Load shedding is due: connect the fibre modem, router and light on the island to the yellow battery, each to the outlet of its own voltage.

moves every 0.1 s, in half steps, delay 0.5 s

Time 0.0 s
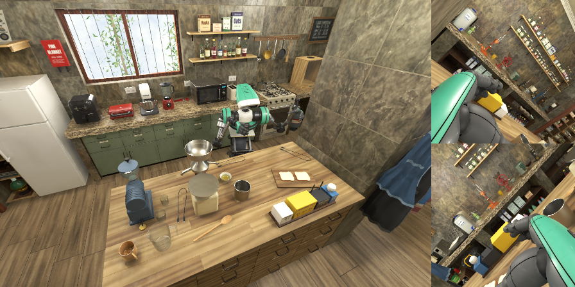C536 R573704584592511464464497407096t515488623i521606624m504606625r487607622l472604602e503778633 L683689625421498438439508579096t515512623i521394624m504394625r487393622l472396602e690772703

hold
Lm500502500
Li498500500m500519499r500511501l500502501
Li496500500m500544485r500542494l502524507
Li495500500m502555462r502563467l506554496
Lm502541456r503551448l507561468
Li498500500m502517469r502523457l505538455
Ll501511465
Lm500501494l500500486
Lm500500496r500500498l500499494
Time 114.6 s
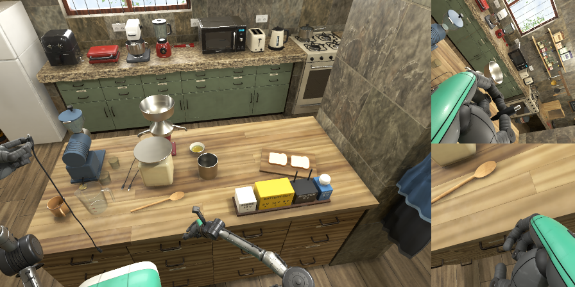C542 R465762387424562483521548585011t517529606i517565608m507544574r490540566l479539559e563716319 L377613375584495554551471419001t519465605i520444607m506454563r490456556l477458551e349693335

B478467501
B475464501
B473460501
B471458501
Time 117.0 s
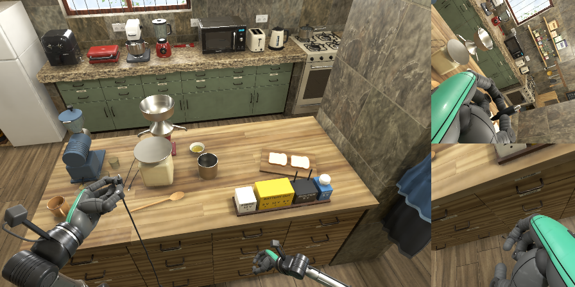C542 R536762352424563483520548585011t517529606i517565608m507544574r490540566l479539559e636715285 L448613339583495555552470420001t519465605i520444607m506454563r490456556l477458551e422693299

B500444500
B500441500
B500440500
B500440499
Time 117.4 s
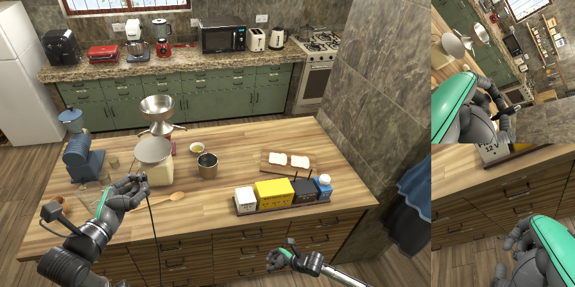C542 R553762354424562483520548585011t517529606i517565608m507544574r490540566l479539559e652715287 L466612341583495555552471419001t519465605i520444607m506454563r490456556l477458551e438693301

B500442499
B500445500
B500449500
B500454500
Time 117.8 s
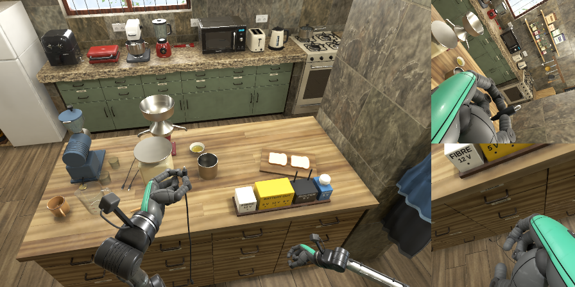C542 R581762358424562483520548585011t517529606i517565608m507544574r490540566l479539559e676715291 L493612345583495555552471419001t519465605i520444607m506454563r490456556l477458551e462693305

B500461499
B500469499
B500477500
B500485500
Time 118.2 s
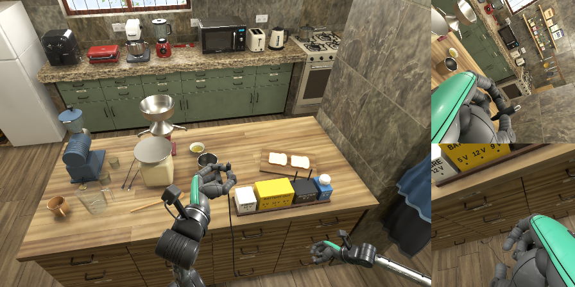C542 R601762361424562483520548585011t517529606i517565608m507544574r490540566l479539559e699715294 L513612349583495555551471419001t519465605i520444607m506454563r490456556l477458551e485693308

hold
B504496500
B510491500
B518484500
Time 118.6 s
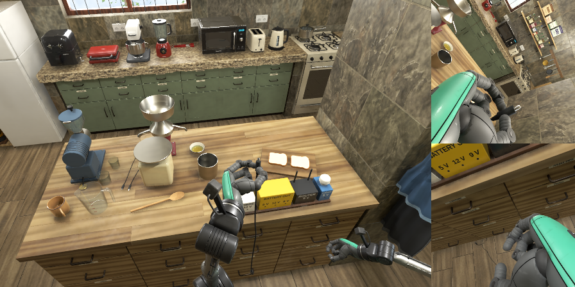C542 R615762363423562483520548585011t517529606i517565608m507544574r490540566l479539559e713715296 L528612351583495555551471419001t519465605i520444607m506454563r490456556l477458551e499693310

B524479499
B530475499
B534471499
B538467499
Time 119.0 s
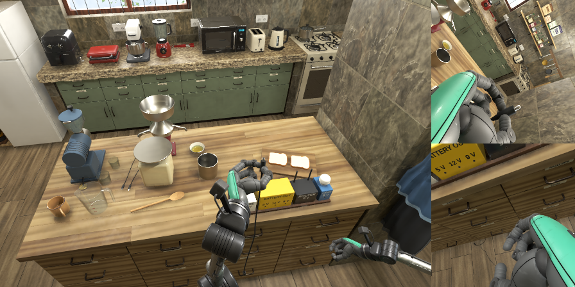C542 R617761365424563483521548586011t517529606i517565608m507544574r490540566l479539559e716715298 L528612352583494555551471419001t519465605i520444607m506454563r490456556l477458551e502693313

B540465499
B541465499
Lt500492497 B540466499
B538467499
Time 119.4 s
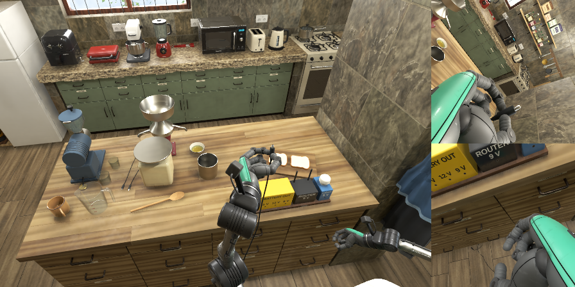C542 R626762378424562483521548585011t517529606i517565608m507544574r490540566l479539559e724715311 L539612366584495555551471419001t519465605i520444607m506454563r490456556l477458551e510693326

B535470500
B530474500
B524478499
B518484499
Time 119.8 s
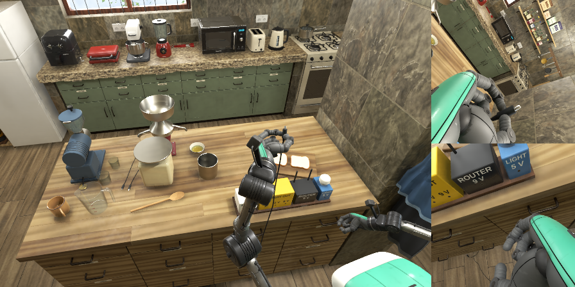C542 R639762397424562483521548585011t517529606i517565608m507544574r490540566l479539559e737715329 L551612385584495554551471419001t519465606i520444607m506454563r490456556l477458551e523693345

B511490500
hold
hold
hold
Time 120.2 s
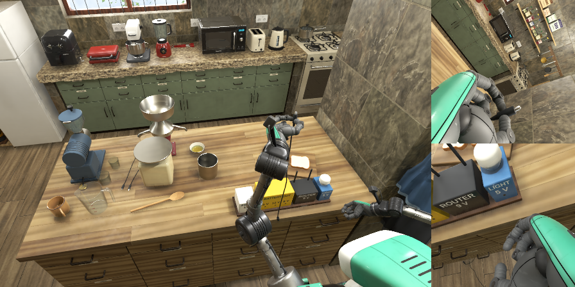C542 R649762413424562483521548585011t517529606i517565608m507544574r490540566l479539559e746715343 L562613401584495554551471419001t518465606i520444607m506454563r490456556l477458551e532693359

hold
hold
hold
hold
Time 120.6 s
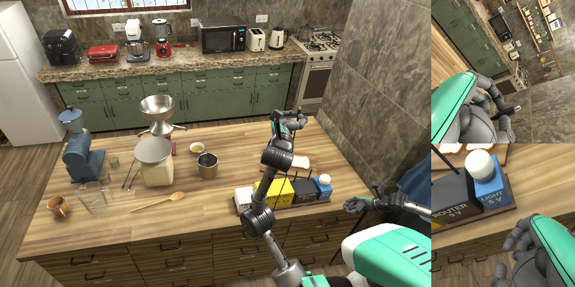C542 R650762414424562484521548585011t517529606i517565608m507544574r490540566l479539559e748715346 L562612402584495554551471419001t518465606i520444607m506454563r490456556l477458551e534693363

L498498496
hold
hold
hold
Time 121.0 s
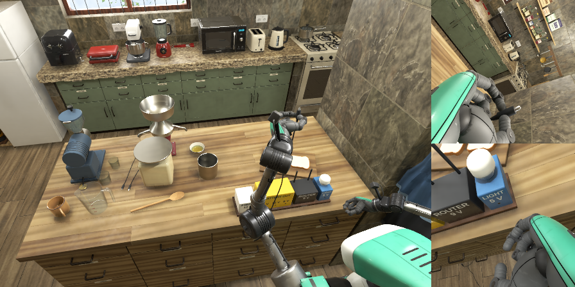C542 R650762414424562483521548585011t517529606i517565608m507544574r490540566l479539559e748715346 L563612403584495554551471419001t518465606i520444607m506454563r490456556l477458551e534693363

hold
hold
hold
hold
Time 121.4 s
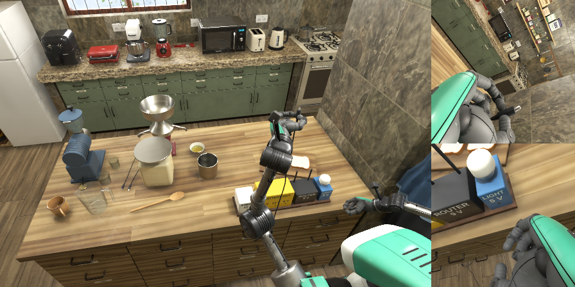C542 R650762414424562484521548585011t517529606i517565608m507544574r490540566l479539559e748715346 L562612402584495554551471419001t518465606i520444607m506454563r490456556l477458551e534692362

hold
hold
hold
hold
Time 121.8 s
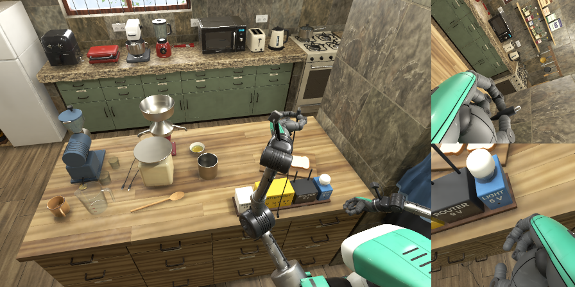C542 R650762414424562484521548585011t517529606i517565608m507544574r490540566l479539559e748715346 L562612402584495554551471419001t518465606i520444607m506454563r490456556l477458551e534692362

hold
hold
hold
hold
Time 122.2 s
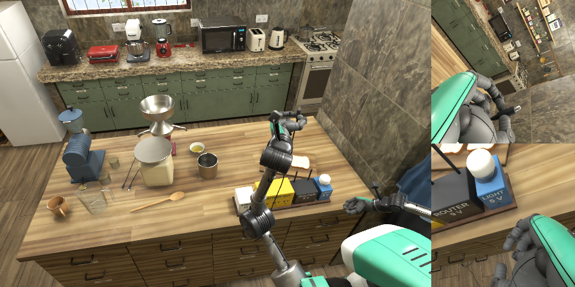C542 R650762414424562484521548585011t517529606i517565608m507544574r490540566l479539559e748715346 L562612402584495554551471419001t518465606i520444607m506454563r490456556l477458551e534692362

hold
hold
hold
hold
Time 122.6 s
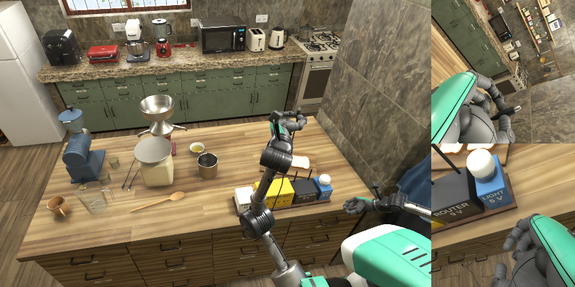C542 R650762414424562484521548585011t517529606i517565608m507544574r490540566l479539559e748715346 L562612402584495554551471419001t518465606i520444607m506454563r490456556l477458551e534692362

hold
hold
hold
hold
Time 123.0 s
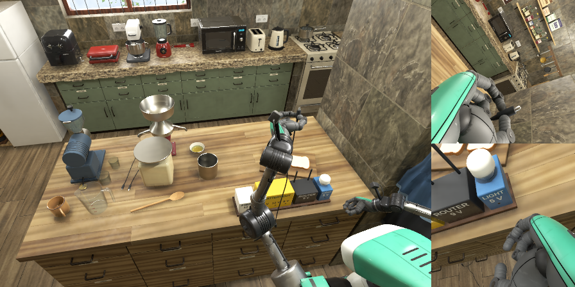C542 R650762414424562484521548585011t517529606i517565608m507544574r490540566l479539559e748715346 L562612402584495554551471419001t518465606i520444607m506454563r490456556l477458551e534692362

hold
hold
hold
hold
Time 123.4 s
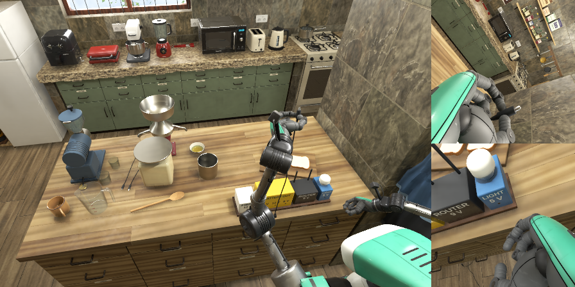C542 R650762414424562484521548585011t517529606i517565608m507544574r490540566l479539559e748715346 L562612402584495554551471419001t518465606i520444607m506454563r490456556l477458551e534692362

hold
hold
hold
hold
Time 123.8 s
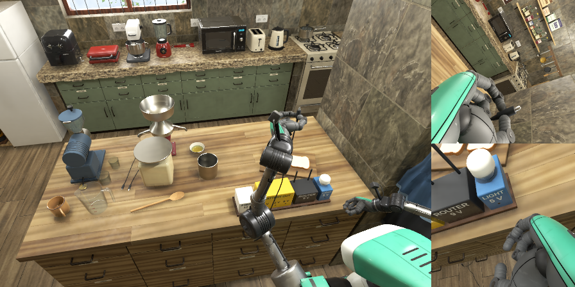C542 R650762414424562484521548585011t517529606i517565608m507544574r490540566l479539559e748715346 L562612402584495554551471419001t518465606i520444607m506454563r490456556l477458551e534692362

hold
hold
hold
hold
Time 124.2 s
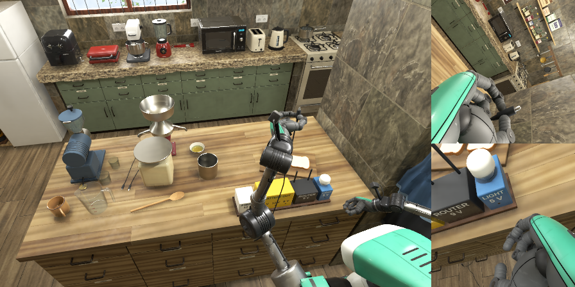C542 R650762414424562484521548585011t517529606i517565608m507544574r490540566l479539559e748715346 L562612402584495554551471419001t518465606i520444607m506454563r490456556l477458551e534692362

hold
hold
hold
hold
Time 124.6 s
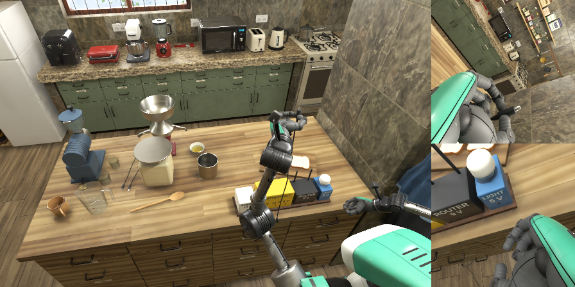C542 R650762414424562484521548585011t517529606i517565608m507544574r490540566l479539559e748715346 L562612402584495554551471419001t518465606i520444607m506454563r490456556l477458551e534692362

hold
hold
hold
hold
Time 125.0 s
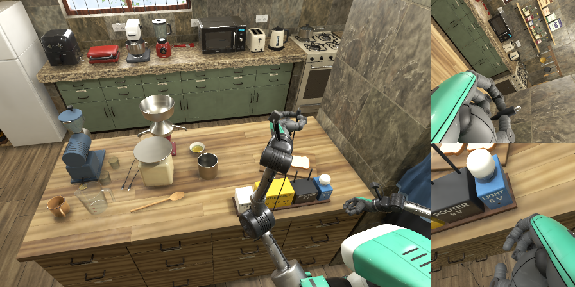C542 R650762414424562484521548585011t517529606i517565608m507544574r490540566l479539559e748715346 L562612402584495554551471419001t518465606i520444607m506454563r490456556l477458551e534692362

hold
hold
hold
Lt502491496
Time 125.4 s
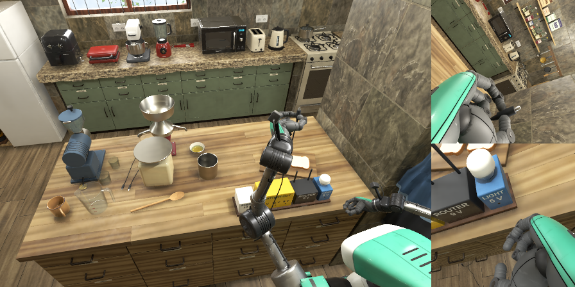C542 R650762414424562484521548585011t517529606i517565608m507544574r490540566l479539559e748715346 L562612402584495554551471419001t518465606i520444607m506454563r490456556l477458551e534692362

hold
hold
hold
hold
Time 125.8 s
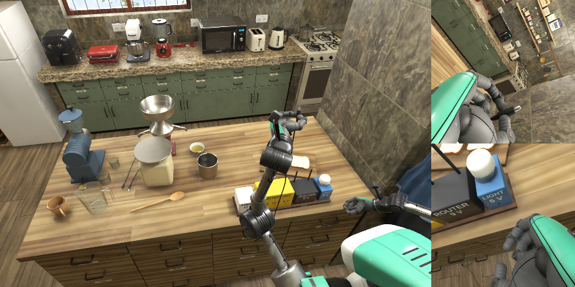C542 R650762414424562484521548585011t517529606i517565608m507544574r490540566l479539559e748715346 L562612402584495554551471419001t519465606i520444607m506454563r490456556l477458551e534692362

hold
hold
hold
hold
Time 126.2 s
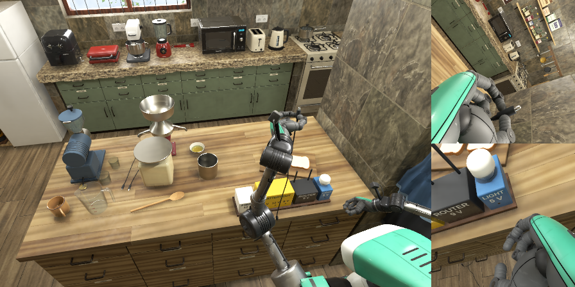C542 R650762414424562484521548585011t517529606i517565608m507544574r490540566l479539559e748715346 L562612402584495554551471419001t519465606i520444607m506454563r490456556l477458551e534692362

hold
hold
hold
hold
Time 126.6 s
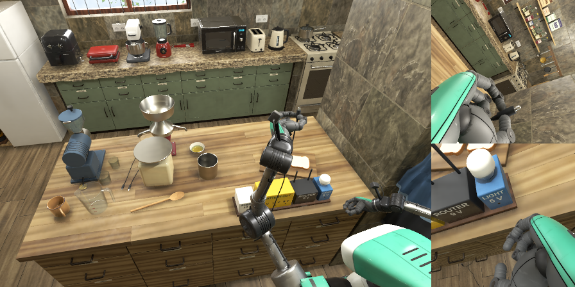C542 R650762414424562484521548585011t517529606i517565608m507544574r490540566l479539559e748715346 L562612402584495554551471419001t519465606i520444607m506454563r490456556l477458551e534692362

hold
hold
hold
hold
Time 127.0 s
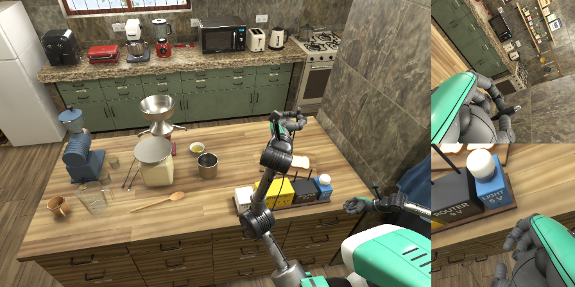C542 R650762414424562484521548585011t517529606i517565608m507544574r490540566l479539559e748715346 L562612402584495554551471419001t519465606i520444607m506454563r490456556l477458551e534692362

hold
hold
hold
hold
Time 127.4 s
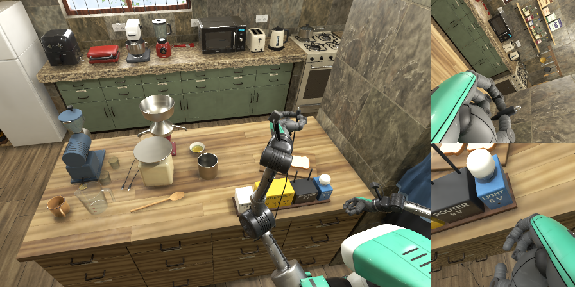C542 R650762414424562484521548585011t517529606i517565608m507544574r490540566l479539559e748715346 L562612402584495554551471419001t519465606i520444607m506454563r490456556l477458551e534692362

hold
hold
hold
hold
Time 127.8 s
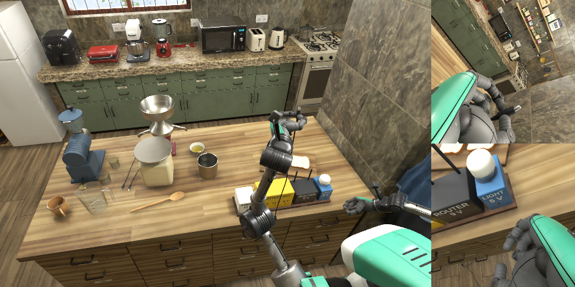C542 R650762414424562484521548585011t517529606i517565608m507544574r490540566l479539559e748715346 L562612402584495554551471419001t519465606i520444607m506454563r490456556l477458551e534692362

hold
hold
hold
hold
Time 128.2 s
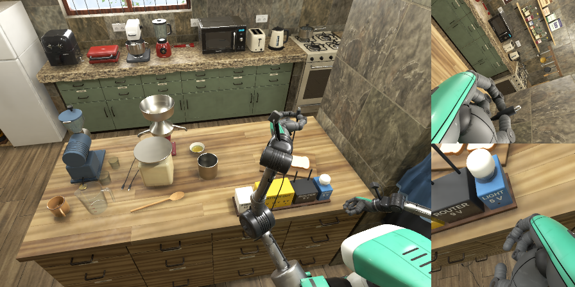C542 R650762414424562484521548585011t517529606i517565608m507544574r490540566l479539559e748715346 L562612402584495554551471419001t519465606i520444607m506454563r490456556l477458551e534692362

hold
hold
hold
hold
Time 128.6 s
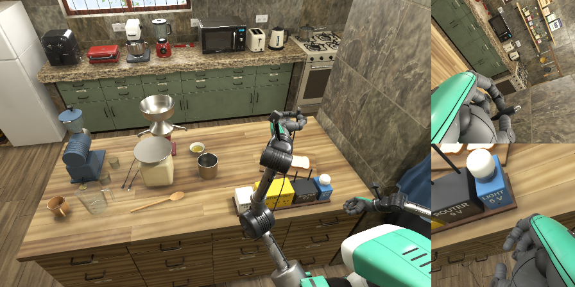C542 R650762414424562484521548585011t517529606i517565608m507544574r490540566l479539559e748715346 L562612402584495554551471419001t519465606i520444607m506454563r490456556l477458551e534692362

hold
hold
hold
hold
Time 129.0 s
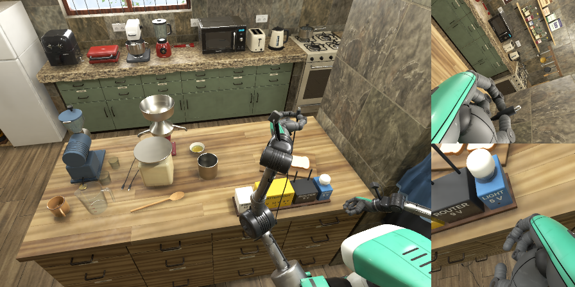C542 R650762414424562484521548585011t517529606i517565608m507544574r490540566l479539559e748715346 L562612402584495554551471419001t519465606i520444607m506454563r490456556l477458551e534692362

hold
hold
hold
hold
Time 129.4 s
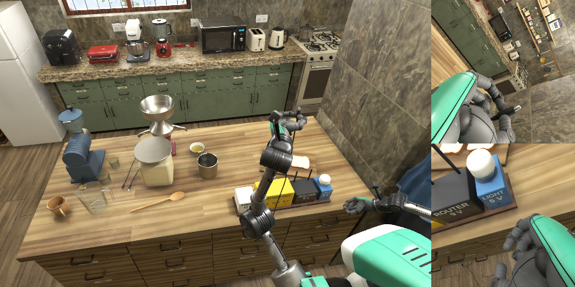C542 R650762414424562484521548585011t517529606i517565608m507544574r490540566l479539559e748715346 L562612402584495554551471419001t519465606i520444607m506454563r490456556l477458551e534692362

hold
hold
hold
hold
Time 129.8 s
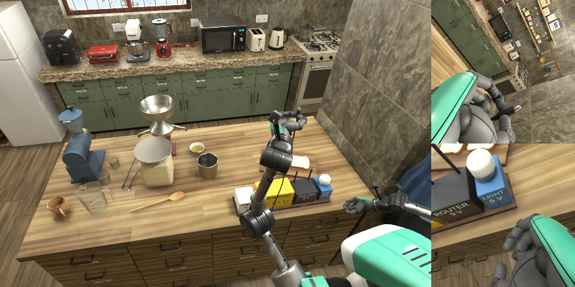C542 R650762414424562484521548585011t517529606i517565608m507544574r490540566l479539559e748715346 L562612402584495554551471419001t519465606i520444607m506454563r490456556l477458551e534692362

hold
hold
hold
hold
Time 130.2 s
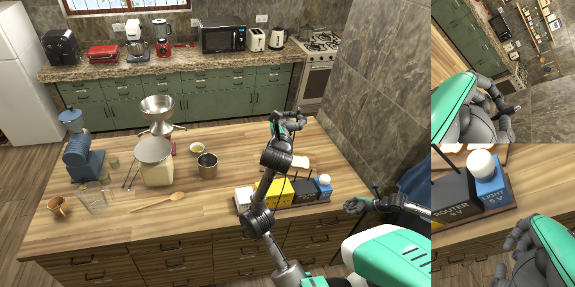C542 R650762414424562484521548585011t517529606i517565608m507544574r490540566l479539559e748715346 L562612402584495554551471419001t519465606i520444607m506454563r490456556l477458551e534692362

hold
hold
hold
hold
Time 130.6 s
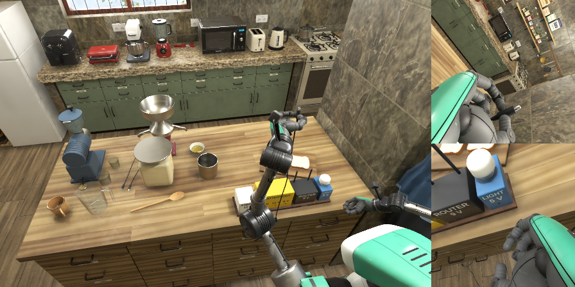C542 R650762414424562484521548585011t517529606i517565608m507544574r490540566l479539559e748715346 L562612402584495554551471419001t519465606i520444607m506454563r490456556l477458551e534692362

hold
hold
hold
hold
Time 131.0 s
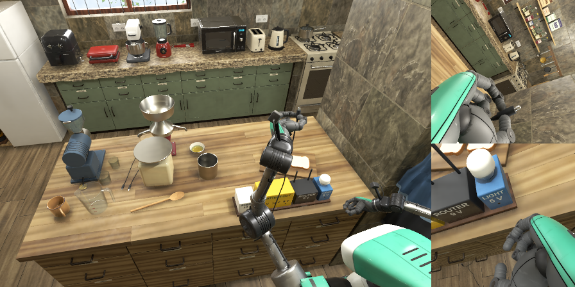C542 R650762414424562484521548585011t517529606i517565608m507544574r490540566l479539559e748715346 L562612402584495554551471419001t519465606i520444607m506454563r490456556l477458551e534692362

hold
hold
hold
hold
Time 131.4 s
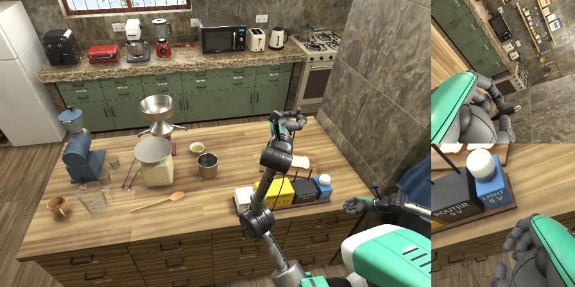C542 R650762414424562484521548585011t517529606i517565608m507544574r490540566l479539559e748715346 L562612402584495554551471419001t519465606i520444607m506454563r490456556l477458551e534692362

hold
hold
hold
hold
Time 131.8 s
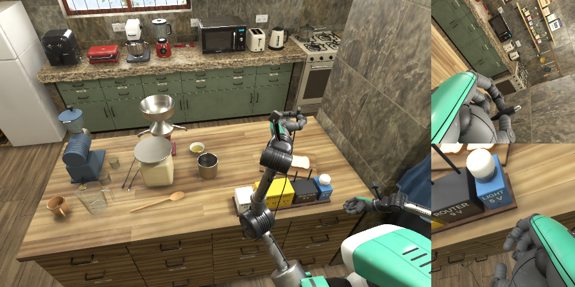C542 R650762414424562484521548585011t517529606i517565608m507544574r490540566l479539559e748715346 L562612402584495554551471419001t519465606i520444607m506454563r490456556l477458551e534692362

hold
hold
hold
hold
